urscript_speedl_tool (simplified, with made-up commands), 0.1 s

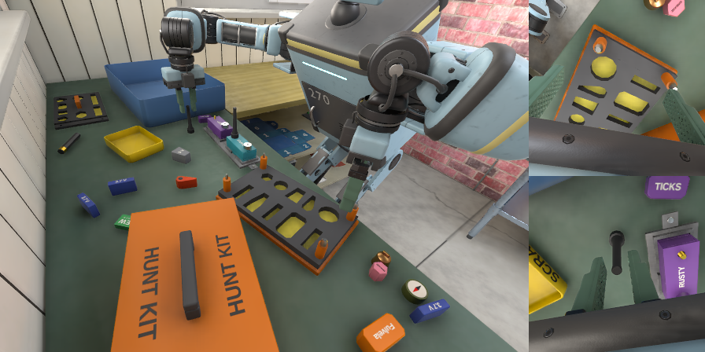R -220 332 748, 0 100 -1, 83 0 55, 25. L 184 280 345, 1 100 0, -44 0 -90, 110. Base. Camera 419, 4 62 78, 100 -7 0

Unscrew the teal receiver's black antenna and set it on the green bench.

right: speedl(in_tool([-0.048, 0.032, -0.134, 0.02, -0.01, 0.70]), a=5)
right: rq_move(196)
left: speedl(in_tool([0.000, 0.000, 0.000, 0.00, 0.00, 0.00]), a=5)
left: rq_move(0)
set_base([0.000, 0.000, 0.00])
